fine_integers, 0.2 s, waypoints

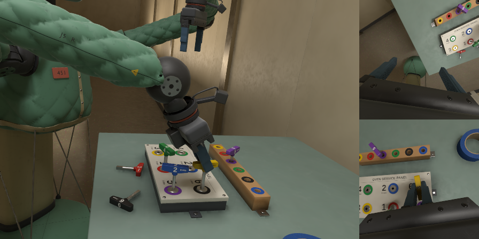R 856 -297 98, 35 36 -86, 73 -69 1, 12. L 639 62 324, 0 0 -100, 0 -100 0, 110. Camera 1025 -849 361, -38 88 -28, 90 43 11
85594,-29700,9814,-26163,-11337,-7169,1203,63852,6153,32359,-31393,-18,29,11000

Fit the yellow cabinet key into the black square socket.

85625,-29666,9316,-26172,-11157,-7112,0,63904,6195,32299,-31403,-17,17,11000
